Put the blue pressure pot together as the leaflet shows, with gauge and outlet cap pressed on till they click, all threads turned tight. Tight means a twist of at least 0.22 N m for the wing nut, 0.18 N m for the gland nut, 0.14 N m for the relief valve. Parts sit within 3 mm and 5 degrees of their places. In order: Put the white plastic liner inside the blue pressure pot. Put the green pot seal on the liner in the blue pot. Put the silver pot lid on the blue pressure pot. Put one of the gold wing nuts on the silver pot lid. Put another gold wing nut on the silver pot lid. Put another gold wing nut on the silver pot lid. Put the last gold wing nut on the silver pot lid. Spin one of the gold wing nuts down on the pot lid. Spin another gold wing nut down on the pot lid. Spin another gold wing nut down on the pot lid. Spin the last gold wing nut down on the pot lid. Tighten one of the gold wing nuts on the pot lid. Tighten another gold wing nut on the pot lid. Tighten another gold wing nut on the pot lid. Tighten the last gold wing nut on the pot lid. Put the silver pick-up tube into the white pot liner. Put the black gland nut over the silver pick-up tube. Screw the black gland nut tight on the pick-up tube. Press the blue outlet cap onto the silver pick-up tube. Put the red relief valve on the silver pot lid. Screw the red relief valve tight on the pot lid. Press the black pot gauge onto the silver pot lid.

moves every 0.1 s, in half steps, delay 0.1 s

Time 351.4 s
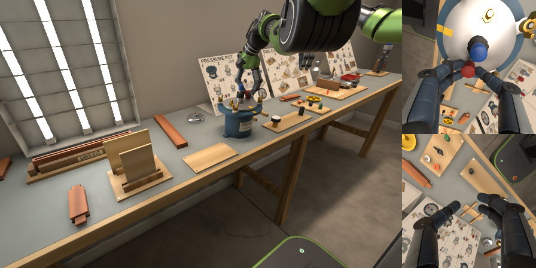C530 R613551470500600500485500401029t500476645i512523647m488523646e642511374 L547567438506600492439510579017t500518645i512484646m488484646e551507341

L502496500504578500500t500497499i500502499m500502499
L500498500504534500500t500501500i500499500m500499500
L500498498502476500500t500502500i500498500m500498500
L498498496500432500500t500504500i500497500m500497500
L498498496500404500500t500504500i500496500m500496500
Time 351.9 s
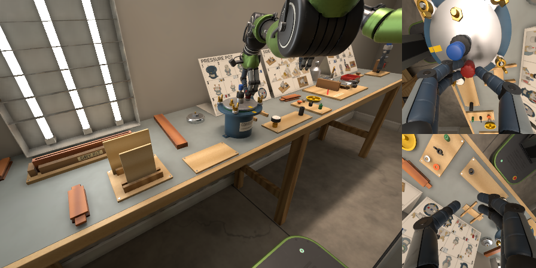C530 R613551470500600500485500401029t500476645i512523647m488523646e642511374 L547567438503600492466509594021t500520645i512482647m488481647e551507340

L498498496500392500500t500504500
L498498496500388502500t500502500i500497500m500497500
L498498496500386502500t500496500i500505500m500505500
L498498496500386502500i500505500
L498498496500392502500i500505500
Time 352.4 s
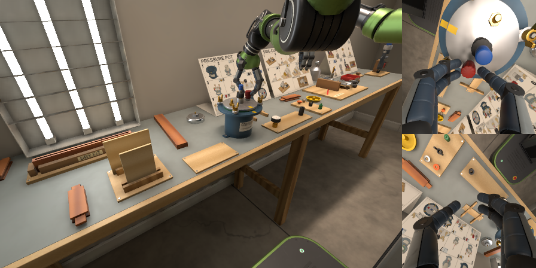C530 R613551470500600500485500401029t500476645i512523647m488523646e642511374 L547567437509600496410509543025t500522645i512480647m488480647e552505347

L498498496500422502500t500496500i500505500m500506500
L498498496500462502500t500496500i500501500m500501499
L500498498500520500500t500498499i500502499m500504498
L500498500500568500500t500494498i500506498m500508497
L500498502500598500500t500490495i500510496m500511496
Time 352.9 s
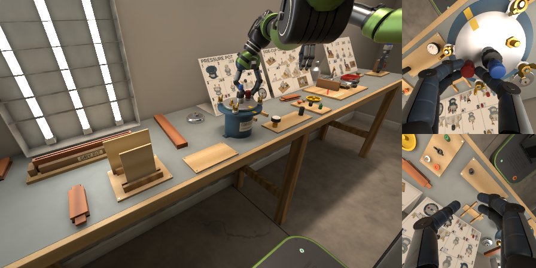C530 R613551470500600500485500401029t500476645i512523647m488523646e642511374 L547567437509600499401509512019t500519645i512483647m488482647e553504349

L500498500500610500500t500488495i500511496m500511496
L500498502502614500500
L502498500502614500500
L502496500502614500500
L502496500502608500500t500491497i500507498m500508498
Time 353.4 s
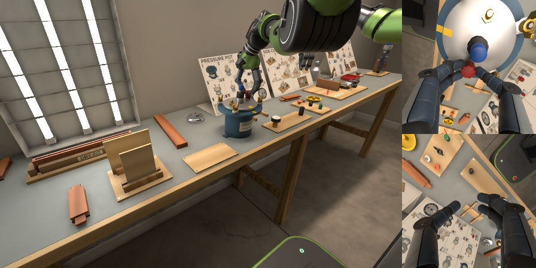C530 R613551470500600500485500401029t500476645i512523647m488523646e642511374 L547567438506600493433510574017t500518645i512485646m488483646e551506342

L502496500504578500500t500497499i500502499m500503499
Lt500501500i500499500m500499500
L502496498502516500500t500502500i500498500m500498500
Lt500503500i500497500m500497500
Lt500503500i500497500m500496500
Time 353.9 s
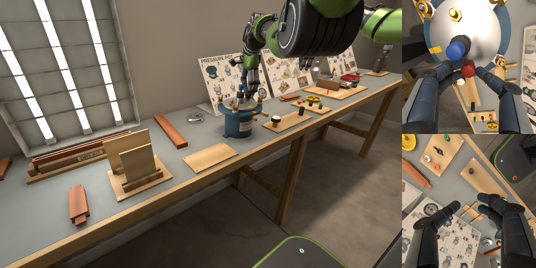C530 R613550470500600500485500401029t500476645i512523647m488523646e642511374 L547567438502600492477508597020t500520645i512483647m488482647e550507339

Lt500503500i500497500
Lt500501500
Li500497500
Lt500501501m500499500
Li500498500
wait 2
L498500498500462500500
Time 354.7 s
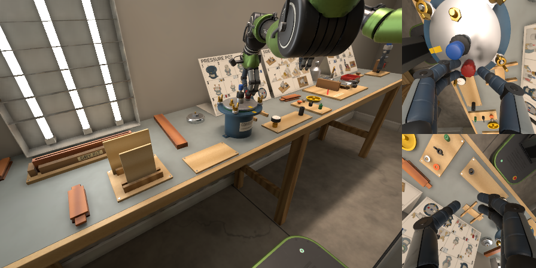C530 R613551470500600500485500401029t500476645i512523647m488523646e642511374 L547567438502600492478509597029t500524646i512478647m488477647e550507339

L496500498500424500500
L496500498500396500500
L496500498500388500500
L498500496500386502500
L498498496500386502500t500495500i500505500m500505500
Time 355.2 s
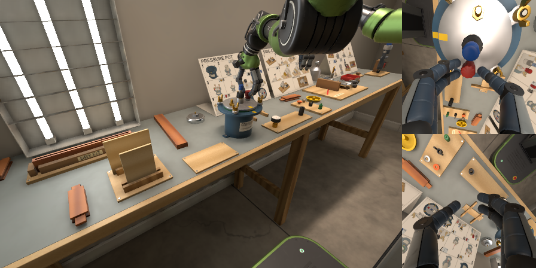C530 R613551470500600500485500401029t500476645i512523647m488523646e642511374 L547567438507600493428510569029t500524646i512477647m488477647e552506344

L498498496500386502500t500494500m500506500
L498496496500392502500t500494500i500505500
L498498496500422502500t500494500i500506500m500506500
L498498496500462502500t500499500i500502500m500501500
L500498498500520500500t500495498i500504499m500505498
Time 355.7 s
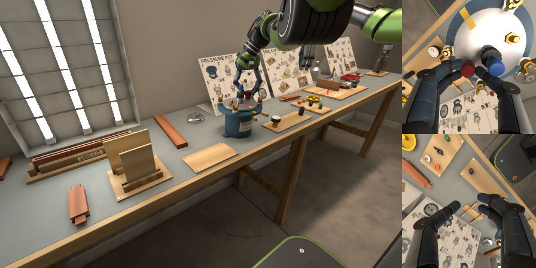C530 R613551470500600500485500401029t500476645i512523647m488523646e642511374 L547567437509600500401509507020t500518646i512482647m488481647e553503350

L500498500500568500500t500490496i500508497m500509497
L500498502500600500500m500509497
L500498502500612500500t500490496i500508497m500509497
L502498500502616500500t500490496
L502498500502616500500t500489496i500509497m500509497
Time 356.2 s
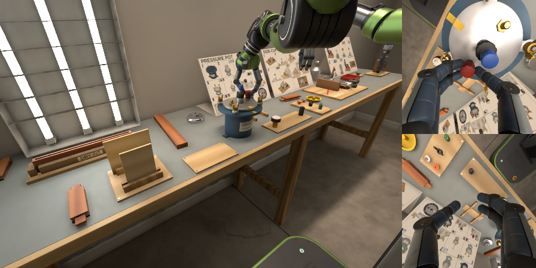C530 R613551470500600500485500401029t500476645i512523647m488523646e642511374 L547567438508600494417510555017t500517645i512483647m488483647e552506344

L502498500502616500500t500488496m500510497
L502496500502610500500t500491497i500507498m500508498
L502496500504578500500t500497499i500502499m500503499
L500498498504534500500t500501500i500499500m500499500
L498498498502476500500t500502500i500498500m500498500
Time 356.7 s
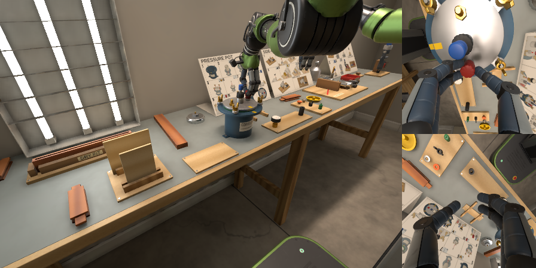C530 R613551470500600500485500401029t500476645i512523647m488523646e642511374 L547567438502600491474509596018t500518646i512483647m488483647e550507339

L498498496500430500500t500503500i500497500m500497500
L498498496500402500500t500504500i500496500m500496500
L498498496500390500500t500505500i500495500m500496500
L498498496500388502500i500497500
L498498496500386502500t500495500i500506500m500507499
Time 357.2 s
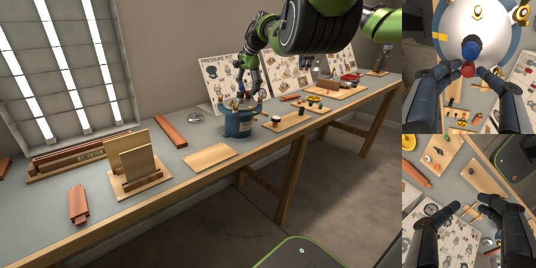C530 R613551470500600500485500401029t500476645i512523647m488523646e642511374 L547567438507600494429510569028t500523646i512478647m488478647e552506343

L497498494500386502500t500494500i500506500m500507499
L498498496500392502500i500506500
L498498496500422502500t500494500i500506500m500501500
L498498498500462500500t500498499i500501499m500501499
L500498498500518500500t500494498i500505498m500506498
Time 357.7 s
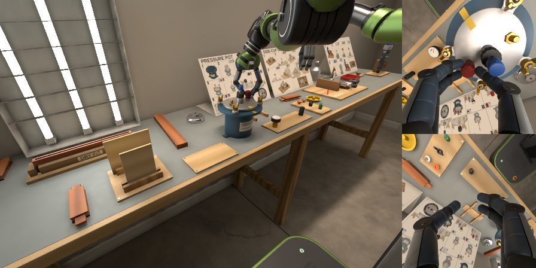C530 R613551470500600500485500401029t500476645i512523647m488523646e642511374 L547567437509600500401509505019t500518646i512483648m488481647e553503351

L500498500500566500500t500490496i500509497m500510497
L500498502500598500500t500491496i500509497
L500498502500612500500t500491496
L502498502502616500500
L502498500502616500500t500490496
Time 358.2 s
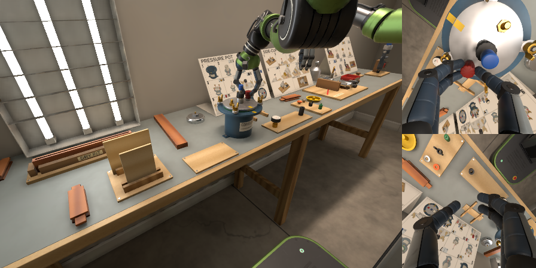C530 R613551470500600500485500401029t500476645i512523647m488523646e642511374 L547567438508600495412510547017t500517645i512484647m488483647e552505346

L502496500502616500500t500489496i500508497
L502496500502610500500t500492497i500506498m500506498
L502496500504576500500t500497499i500502499m500502499
L500498498504532500500t500501500i500499500m500499500
L500498498502476500500t500502500i500498500m500498500
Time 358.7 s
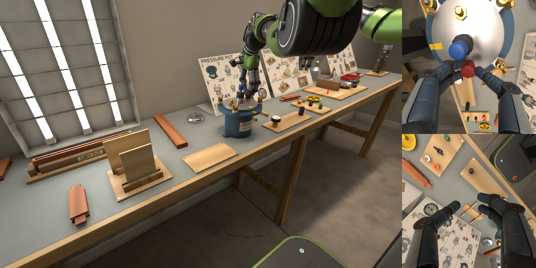C530 R612551470500600500485500401029t500476645i512523647m488523646e642511374 L547567438503600491474509596018t500518645i512483647m488482647e550507339

L498498496500432500500t500504500i500497500m500497500
L498498496500404500500t500504500i500496500m500496500
L496498496500392502500t500504500i500495500m500496500
L498498496500388502500
L498498496500386502500t500496500i500505500m500505500
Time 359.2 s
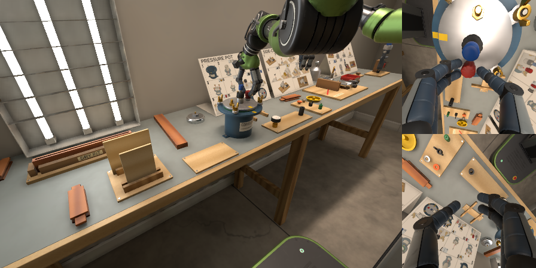C530 R613551470500600500485500401029t500476645i512523647m488523646e642511374 L547567438507600493435510575027t500523645i512479647m488478647e551507342

L498498496500386502500i500506500
L498498496500392502500
L498498496500422502500t500495500i500506500m500506500
L498498496500462500500t500495500i500501499m500501499
L500498498498520500500t500498500i500503499m500503499
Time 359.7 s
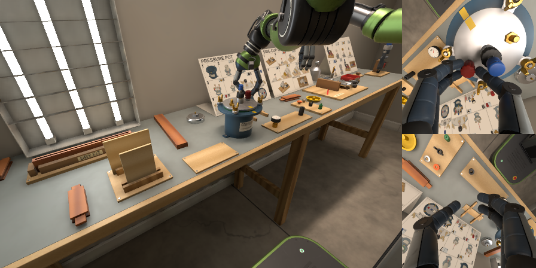C530 R613551470500600500485500401029t500476645i512523647m488523646e642511374 L547567437509600500401509508020t500519645i512483647m488482647e553504350

L500498500498568500500t500494497i500506497m500507497
L500498502500598500500t500490495i500511496m500511496
L500498500502610500500t500488495i500512496m500512496
L502498500502614500500
L502498500502614500500
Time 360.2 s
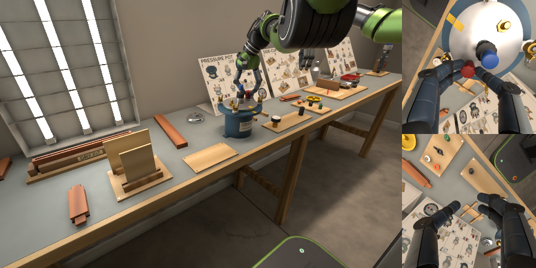C530 R613551470500600500485500401029t500476645i512523647m488523646e642511374 L547567438508600495413510548017t500517645i512484646m488483647e552505346

L502498500502614500500i500509497
L502496500502608500500t500491497i500507498m500507498
L502496500504578500500t500497499i500502499m500502499
Lt500501500i500499500m500499500
L500496498502516500500t500502500i500498500m500498500
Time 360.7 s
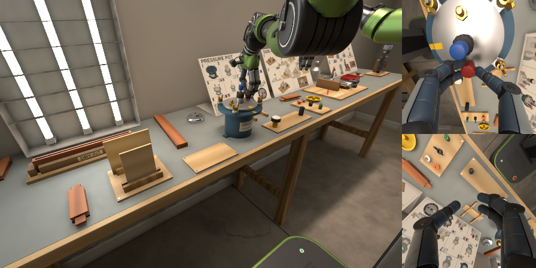C530 R612551470500600500485500401029t500476645i512523647m488523646e642511374 L547567438502600491474509596018t500518645i512484647m488483647e550507339

Lt500503500i500497500m500497500
Lt500504500i500496500m500496500
hold
Lt500502500i500496500m500497500
Lt500501500
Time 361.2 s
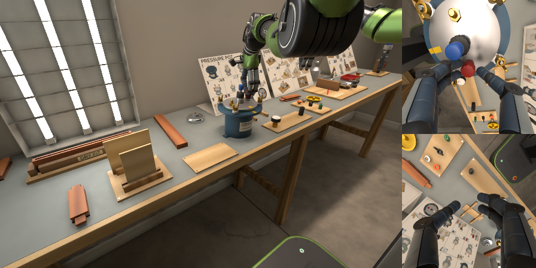C530 R613551470500600500485500401029t500476645i512523647m488523646e642511374 L547567438502600492478509597028t500523645i512479647m488478647e550507339

hold
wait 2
L500500498500462500500
L500502498500424500500
L498500498500396500500
L498500498500388500500
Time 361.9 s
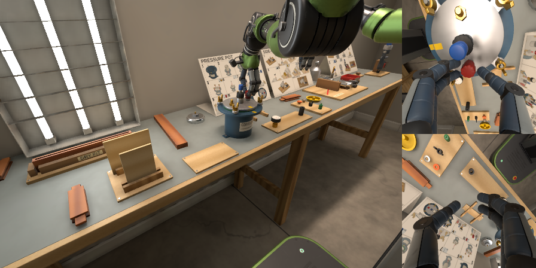C530 R613551470500600500485500401029t500476645i512523647m488523646e642511374 L547567438504600492461509592029t500523645i512477647m488477647e551507340

L498498496500386502500
L498498496500386502500t500496501i500505500m500505500
L498498496500386502500t500496501i500506500m500506500
L498498496500392502500t500495500
L498498496500422502500t500494500i500506500m500506500
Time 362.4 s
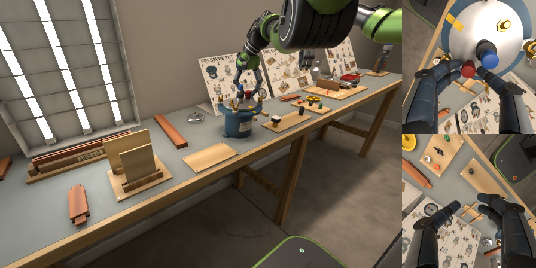C530 R613551470500600500485500401029t500476645i512523647m488523646e642511374 L547567438509600497406510534024t500521646i512480647m488480647e552505347

L500498496500462502500t500493500i500506500m500506500
L500498498500520500500t500496499i500503499m500504499
L500498500500568500500t500492496i500507497m500508497
L500500500500600500500t500487493i500510495m500511495
L500498502500612500500
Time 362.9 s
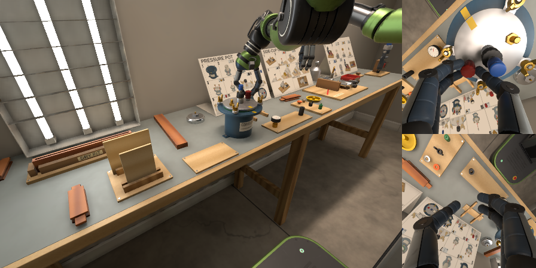C530 R613551470500600500485500401029t500476645i512523647m488523646e642511374 L547567438509600498403509524018t500518646i512484647m488483647e553505347

L502498502502616500500t500489496i500508497m500508497
L502496502502616500500t500488496i500508497m500509497
L502496500502616500500t500489496m500508497
L502496500502610500500t500491497i500506498m500506498
L502496500504578500500t500497499i500502499m500502499
